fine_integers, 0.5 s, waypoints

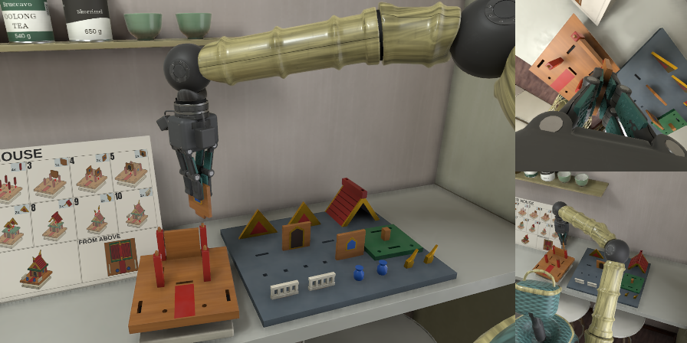R 694 231 231, 0 0 -100, 46 -89 0, 7. Camera -17 289 535, 90 -23 -36, -25 -97 -2
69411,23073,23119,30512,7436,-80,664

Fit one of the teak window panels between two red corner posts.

67179,29322,24032,31425,1695,-52,0
